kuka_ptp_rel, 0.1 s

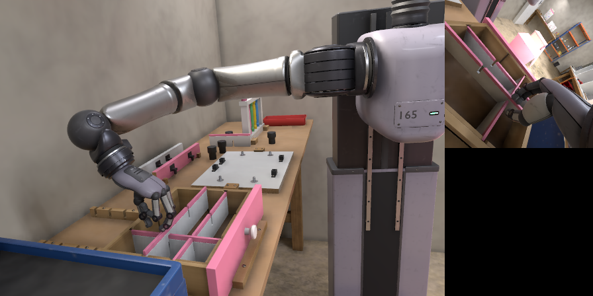R joints 96 103 77 79 -56 -93 -107, 285 -492 867, -1 -3 -100, 16 99 -3, 19, tips 13 24 104, 20 55 105, 5 55 105, -8 34 55. Torso joints 722. Base. Camera 762 -263 1135, -95 -19 -27, -16 98 -10

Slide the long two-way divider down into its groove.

PTP_REL {A1 -0.08, A2 0.00, A3 -0.35, A4 0.04, A5 0.10, A6 0.37, A7 -0.21}
GRIP(19.5)
